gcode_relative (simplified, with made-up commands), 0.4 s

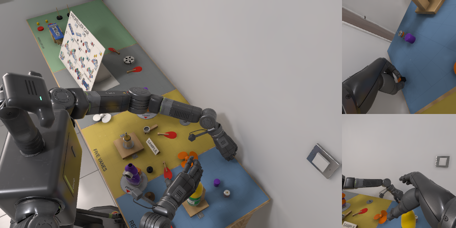R 420 -8 274, 13 81 -57, 77 28 57, 96, tips 15 -12 123, 21 106 124, 4 106 125, -13 107 122, -28 104 102. L 665 178 22, 36 13 -93, -34 94 0, 1, tips 15 -35 124, 16 -58 125, 6 -44 70, -9 -40 62, -21 -39 55. Base. Camera 338 -497 1168, 7 64 -77, 99 -10 0

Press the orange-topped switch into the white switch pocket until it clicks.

T2 G91 G1 X-8.3 Y-4.4 Z57.4 A0.0 B0.0 C0.0 S0.0
T2 M100 (middle) 0.1 -0.2 -2.7
T2 M100 (ring) -0.4 0.2 -3.1
T2 M100 (little) -0.6 -1.1 -2.3
